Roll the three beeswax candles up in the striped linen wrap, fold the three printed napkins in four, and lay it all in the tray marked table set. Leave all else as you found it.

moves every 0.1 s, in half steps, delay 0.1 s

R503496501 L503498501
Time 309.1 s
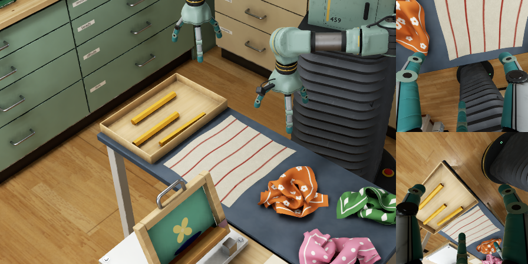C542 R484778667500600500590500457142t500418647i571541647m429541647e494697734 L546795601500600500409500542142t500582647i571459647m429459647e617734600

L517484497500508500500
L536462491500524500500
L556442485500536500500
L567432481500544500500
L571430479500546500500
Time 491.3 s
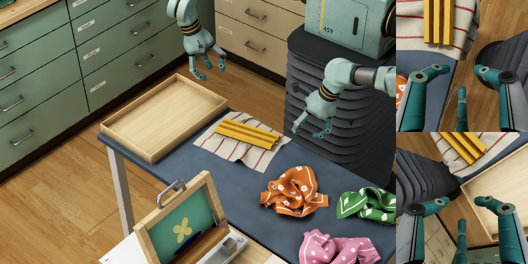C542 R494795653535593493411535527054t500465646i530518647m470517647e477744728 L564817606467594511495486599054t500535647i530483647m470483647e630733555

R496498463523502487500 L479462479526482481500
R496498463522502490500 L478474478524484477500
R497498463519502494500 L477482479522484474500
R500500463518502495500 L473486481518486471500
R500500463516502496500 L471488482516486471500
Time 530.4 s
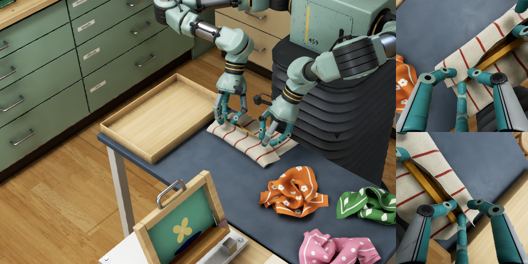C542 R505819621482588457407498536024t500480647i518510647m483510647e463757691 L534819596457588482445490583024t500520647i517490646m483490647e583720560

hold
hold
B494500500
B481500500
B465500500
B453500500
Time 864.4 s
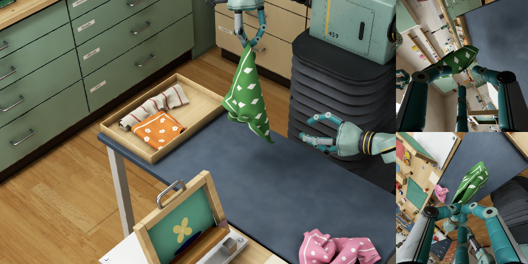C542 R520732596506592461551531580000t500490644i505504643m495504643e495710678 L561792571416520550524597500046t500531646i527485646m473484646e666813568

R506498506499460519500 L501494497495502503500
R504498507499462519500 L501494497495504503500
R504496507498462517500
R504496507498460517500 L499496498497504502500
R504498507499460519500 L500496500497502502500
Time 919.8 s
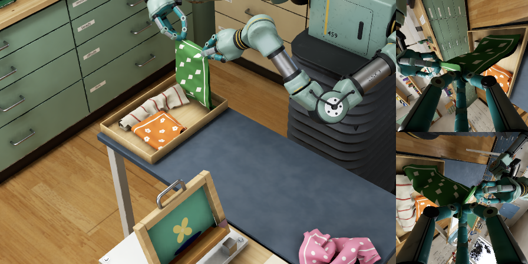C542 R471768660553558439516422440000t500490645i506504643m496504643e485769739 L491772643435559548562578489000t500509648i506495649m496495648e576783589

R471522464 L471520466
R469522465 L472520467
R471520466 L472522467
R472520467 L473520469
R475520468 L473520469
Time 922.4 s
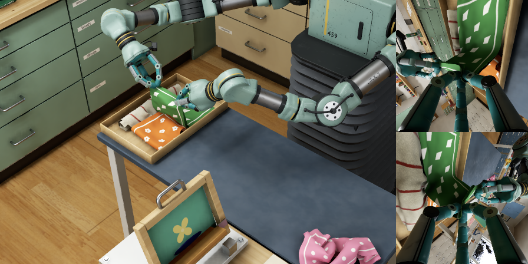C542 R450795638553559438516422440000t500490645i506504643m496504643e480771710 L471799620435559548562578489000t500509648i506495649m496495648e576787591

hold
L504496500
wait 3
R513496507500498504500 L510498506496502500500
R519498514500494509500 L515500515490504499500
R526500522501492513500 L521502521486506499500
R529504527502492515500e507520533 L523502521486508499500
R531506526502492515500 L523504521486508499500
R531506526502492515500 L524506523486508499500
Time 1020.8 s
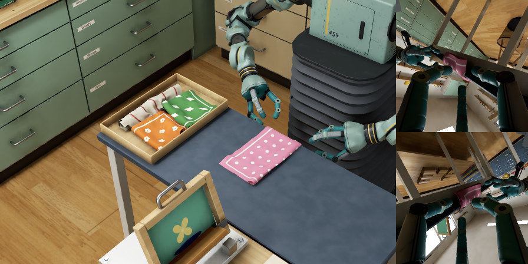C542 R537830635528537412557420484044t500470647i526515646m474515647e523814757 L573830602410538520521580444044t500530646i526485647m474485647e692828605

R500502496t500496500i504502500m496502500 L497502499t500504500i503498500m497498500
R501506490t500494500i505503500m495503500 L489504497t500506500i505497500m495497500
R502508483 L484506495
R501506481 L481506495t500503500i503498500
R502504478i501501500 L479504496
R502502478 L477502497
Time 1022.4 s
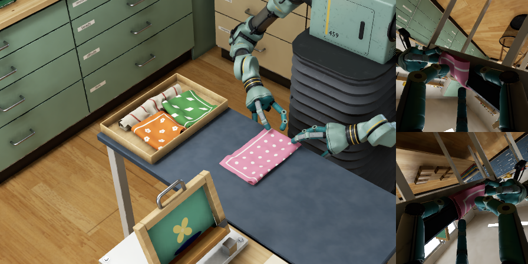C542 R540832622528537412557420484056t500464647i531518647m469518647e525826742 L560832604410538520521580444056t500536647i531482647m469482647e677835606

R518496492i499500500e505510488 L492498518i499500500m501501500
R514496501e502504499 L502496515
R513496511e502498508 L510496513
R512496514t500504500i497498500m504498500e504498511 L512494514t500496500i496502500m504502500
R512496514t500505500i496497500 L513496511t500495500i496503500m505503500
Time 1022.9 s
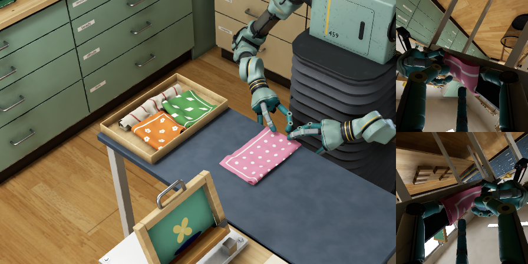C542 R544831620528537412557420484054t500465647i530518647m470517647e527828740 L558831608410538520521580444054t500535646i530482647m470483647e674837608

R509496511t500505500m504498500 L512496509t500495500i496503500
R507496508t500502499i497498499m503498499 L510496506i496502499m504502499
R504494507t500507498i491495497m510494497 L509494504t500492498i490506496m510506496
R502494508t500502499i497499499m503498499 Lt500499500i499500500m501500500
R501494506t500506499i493496498m507496498 L507494501i502499501m498499501
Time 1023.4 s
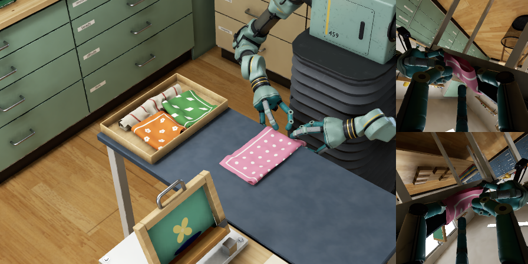C542 R546831622528538412557420484041t500471646i525514646m476514646e528828742 L560831609410538520521580444039t500528646i523487646m477487646e676837609

Rt500497502i503502502m496503502
hold
Rt500496501m495503502 Lt500501500
hold
hold
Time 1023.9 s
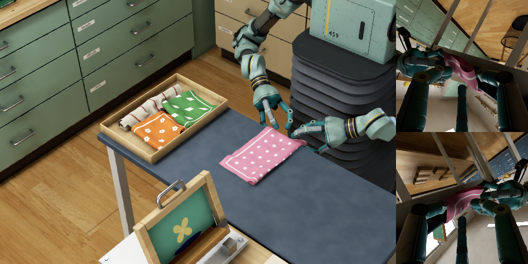C542 R546831623528538412557420484041t500471647i524514647m475514647e528827742 L560830609410538520521580444041t500529646i525486646m475486647e677837609

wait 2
R501496502t500505500i496497500m505497500 Lt500496500i496502500m505503500
L502498499501500502500
R500496504t500505500i496497500 L503498498t500496500i496502500
Ri497498499m503498499 Lt500499500m502501499
R498498505t500507497i491495496m509495496 L503496498t500494498i492505497m508505496
Rt500502499i497499499m503498499 L503498498t500496500i496502500m504502500
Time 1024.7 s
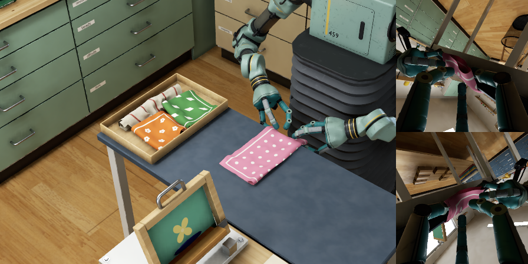C542 R545830623528538412557420484031t500476647i520511647m480512647e528827743 L560830609409537520521580444032t500525646i521488646m480489647e677837609

R497498504t500506498i493496497m507496497 L503498496i497502501
R497500504t500501502i500500502m500500502 L504500495t500498501i498501501m501500502
R497500504i499500502m501500502 Lt500496501m502501501
R497502502t500501501i500500502m500500502 L505500497i496503500m504502500
R497500502t500504501i497499501m503498501 L503500498t500495500i496502500m505503500
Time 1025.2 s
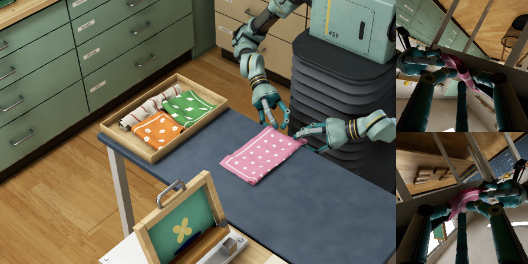C542 R545831624528538412557420484020t500481646i515509646m485509646e528826743 L561831608409537520520581444021t500519646i516491646m485491647e678836609

R497500502t500505500i496498500m504497500 L503500498t500494500i496502500m505503500
Rt500505500i496498500m504497500 L503500498i496503500m505503500
R499500503t500506500i496497500m505497500 L503500498t500495500i496503500m505503500
R499500503t500505500i496497500m505497500 L503500496t500495500i496503500m505503500
R499502503t500505500i496497500m505497500 Lt500495500i495502500m505503500
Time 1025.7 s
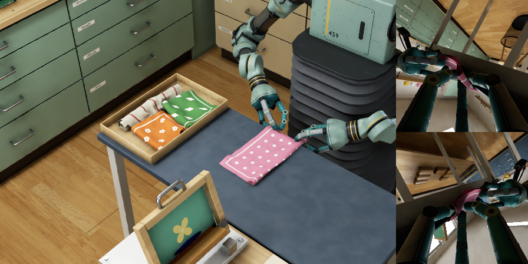C542 R544831624528537412557420484009t500488647i511506647m490506647e527826744 L561831608409537520520581444007t500512647i511494647m491495647e678836609

R498502501t500506500i495497500m505497500 L501500497t500495500i495502500m505503500
R498500501i495497499m506496499 L502500499t500493499i495503500m506504499
R498500501t500507499i494496499m507496499 L503502498t500492499i494504499m507505498
Rt500505498i496497498m506496498 Lt500497498i493505498m504503497
Rt500512494i488492493m513492492 Lt500490495i490506494m511508493
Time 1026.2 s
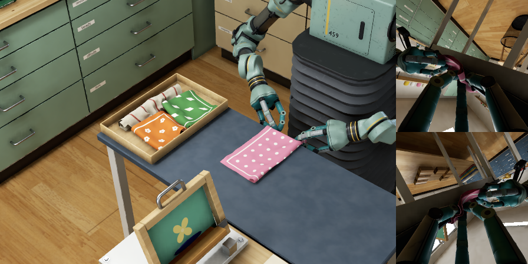C542 R543832624528537412557420484003t500491649i508505648m493505649e527826744 L561831607409537520520580444001t500509649i508495649m494495649e679836608

R501500502t500519489i480488486m520487485 L502500499t500483491i482511488m519512487
Rt500523487i476485482m524484481 Lt500477488i476514482m525516482
Lt500477487i476515482m525516481
Lm525517481
hold
hold
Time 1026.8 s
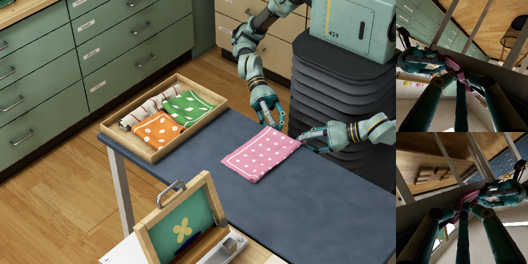C542 R543832624528538412557420484000t500491649i508505648m497506648e527826744 L562832607409537520520581444000t500508649i506495648m495495649e679836608

R500484500506500494500 L500484500508500493500e489496476
R500470500512500489500 L500470500514500488500
R499456498518500483500 L500456500518500483500
R499450498521500481500 L500450500519502480500
R499444498521500481500 L500444500521502479500
R497440499521500481500e440478451 L499440498521502479500
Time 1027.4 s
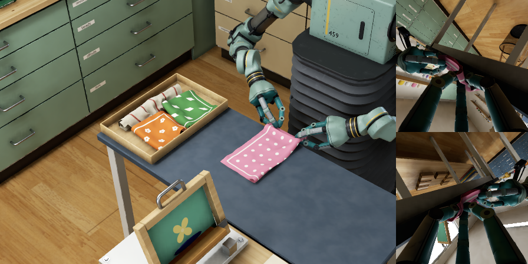C542 R543827624531542415551417477000t500491649i508505648m497506648e523825740 L561827607412542524527583451000t500508649i506495648m495495649e674835602

R495434496521500481500e435474442 L497434495521500479500
R490428490521500479500e431468433 L492426491521500479500
R486420483521500479500 L486420483521500479500
R480414477521500479500 L480414477521500479500
R476410474521500481500 L476412474521500481500
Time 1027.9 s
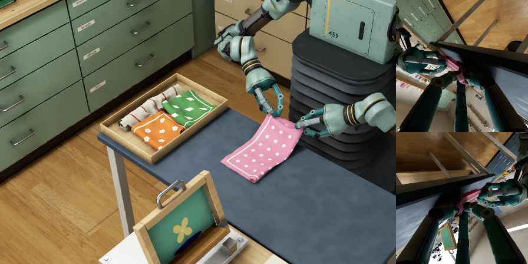C542 R541814622537550422540415465000t500491649i508505648m497506648e510820728 L560814605419550531539585464000t500508649i506495648m495495649e661830586

R476410474521500481500 L475410473521500481500
R477414476518500483500 L477414476518500483500
R479418479515500485500 L478418478515500485500
R479422482512500489500 L479422482514502488500
R480424484512500489500 L478424485512502489500
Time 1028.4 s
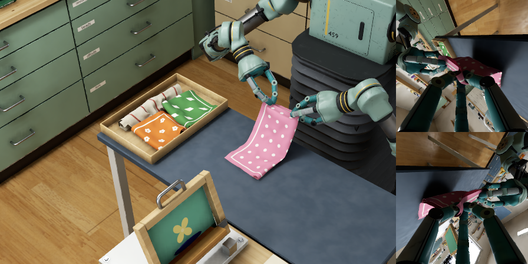C542 R537798617543555429529417453000t500491649i508505648m497506648e498810711 L555797600426555538549583475000t500508649i506495648m495495649e643819571

R479426487512500489500 L477426488513500490500
R477426488510500490500 L477428488510500490500
R475428489510500490500 L475428489510500490500
R475428489510500490500 L475428489510500490500
R476430490509500491500 L475430491509500492500
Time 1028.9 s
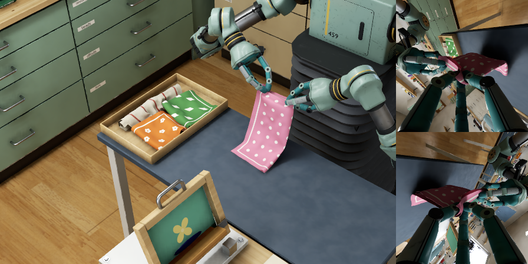C542 R532783614548558434523419446000t500491649i508505648m497506648e491799701 L551783597430557543556581482000t500508649i506495648m495495649e631806563

R475430491508500493500 L475430493508500493500
R474430494 L474430494
R470428496504500495500 L470428496505500497500
R469430499504500495500 L469430499505500497500
R466432501504500495500 L466432501505500497500
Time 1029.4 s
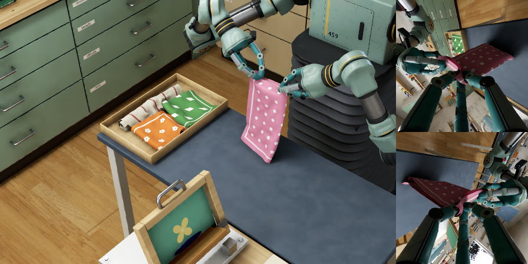C542 R526770612550559437519421442000t500491649i508505648m497506648e486787694 L545769595433558546559579486000t500508649i506495648m495495649e620794558

R467438502504500495500 L467438502504498495500
R469444506 L467444507
R469450510 L468450509
R468456513502500499500 L468456513502500499500
R468460516 L468460516
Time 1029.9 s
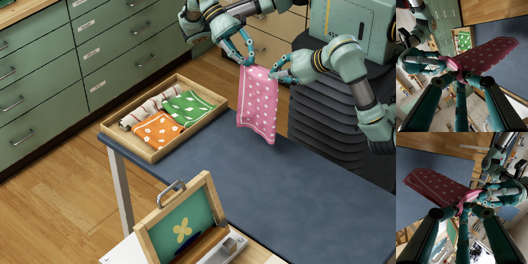C542 R519758613552559438517422440000t500491649i508505648m497506648e483777693 L538758596434559547562578489000t500508649i506495648m495495649e611783557

R467464519 L467466519
R465468524 L465470524
R465474524 L468474525
R476482518 L477480520
hold
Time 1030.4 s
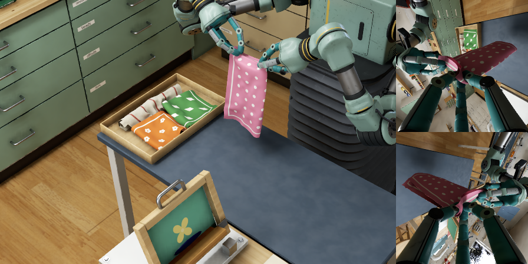C542 R512751617553559439516422439000t500491649i508505648m497506648e481771696 L530751599435559548562578489000t500508649i506495648m495495649e603776559

hold
hold
hold
hold
L503498501
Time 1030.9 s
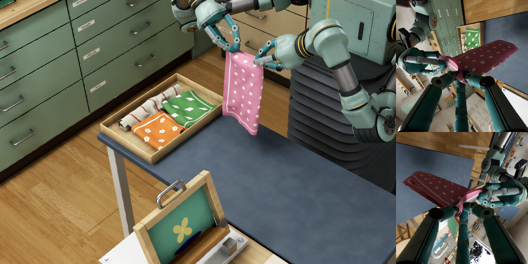C542 R510750618553559439516422439000t500491649i508505648m497506648e480770697 L529750601435559548562578489000t500508649i506495648m495495649e601775560

L504498500
hold
hold
hold
hold
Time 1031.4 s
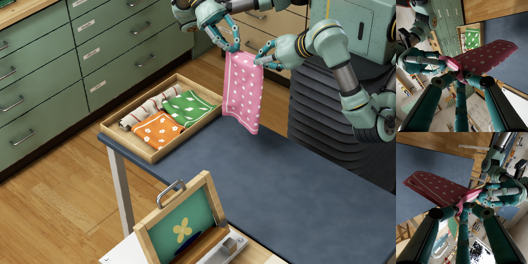C542 R510750618553559439516422439000t500491649i508505648m497506648e480770697 L529750601435559548562578489000t500508649i506495648m495495649e601775560

hold
hold
B501496500
B505485500
R502498503 B510471500
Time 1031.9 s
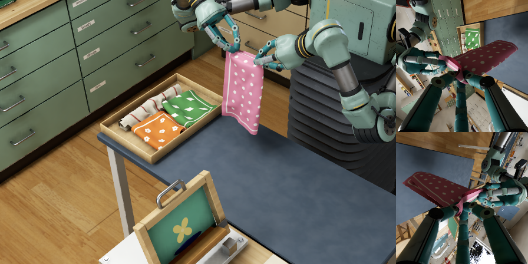C542 R510750618552559439516422439000t500491649i508505648m497506648e480770698 L529750601434558548562578489000t500508649i506495648m495495649e601775560

B515458501
B518450501
R492500507 B519446500
B518446500
B516452501
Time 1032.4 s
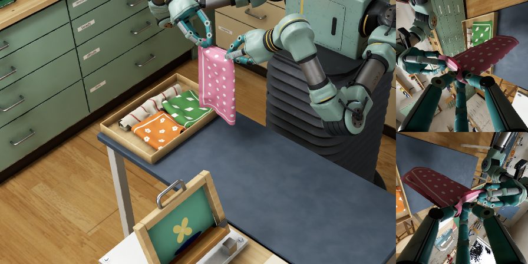C542 R487751627553559439516422439000t500491649i508505648m497506648e459770707 L506750610435559548562578489000t500508649i506495648m495495649e580775569

B513462501
B509475500
hold
hold
hold
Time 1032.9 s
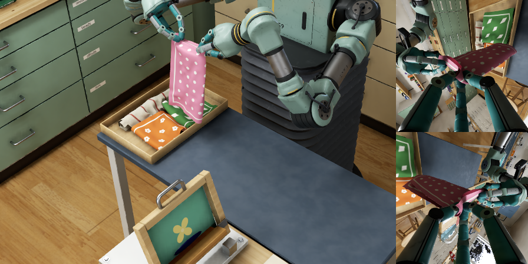C542 R471751635553559439516422439000t500491649i508505648m497506648e442770713 L489750617435559547562578489000t500508649i506495648m495495649e564775576

hold
hold
hold
hold
hold
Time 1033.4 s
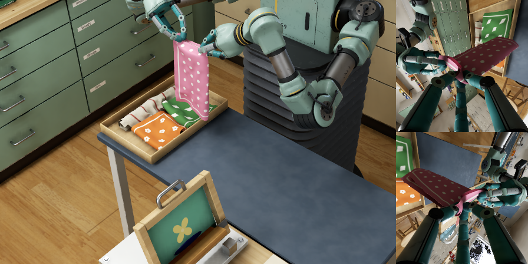C542 R472750634553559439516422439000t500491649i508505648m497506648e442770714 L491750617434559548562578489000t500508649i506495648m495495649e564775576

hold
hold
hold
hold
hold
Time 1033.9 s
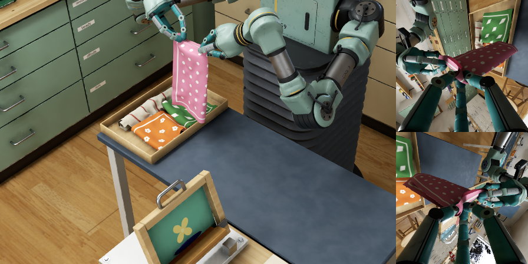C542 R472750634553559439517422439000t500491649i508505648m497506648e442770713 L491750617434559548562578489000t500508649i506495648m495495649e564775576

hold
hold
hold
hold
hold
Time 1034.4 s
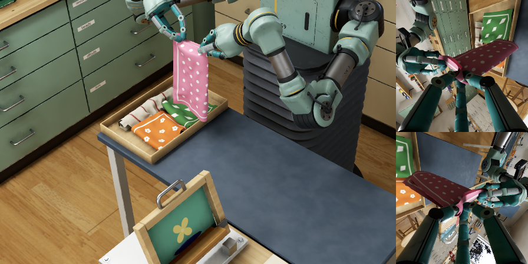C542 R472750634553559439517422439000t500491649i508505648m497506648e442770714 L491750617434559548562578489000t500508649i506495648m495495649e564775576

hold
hold
R489498509 L487498510
R470498517 L470498517
R458498523 L458498523
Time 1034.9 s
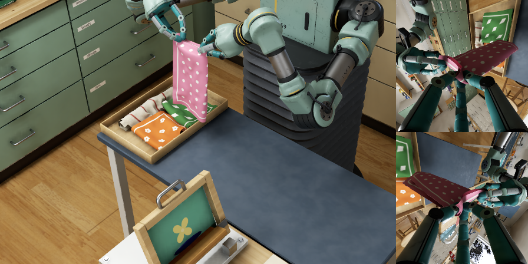C542 R472750634553559439517422439000t500491649i508505648m497506648e442770714 L490750617434559548562578489000t500508649i506495648m495495649e563775577

R453500526 L453498526
R456500527 L455498525
R458500523 L458498523
R463502521 L463498521
R467502519 L467498519
